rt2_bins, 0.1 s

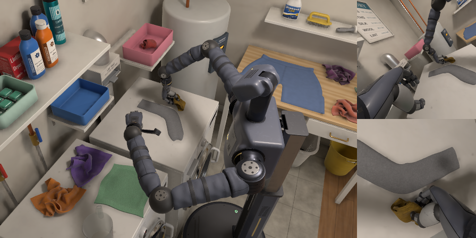R 386 -543 888, -74 -11 -66, 66 10 -75, 11, tips 16 35 124, 21 61 125, 4 61 125, -12 57 122, -27 58 109. L 540 -123 1092, 6 -43 -90, -11 89 -44, 41, tips 15 -19 124, 21 -75 126, 4 -75 126, -13 -75 122, -28 -78 110. Base. Camera 334 937 2224, 1 -70 -71, -100 -8 6

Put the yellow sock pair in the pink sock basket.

0 129 128 127 128 126 128 255 128 127 129 128 128 128 128 128 128 128 128 128 128 128 128 128 128 128 128 128 128 145 128 128 128 128 128 128 128 128 128 128 128 128 128 128 128 128 128 128
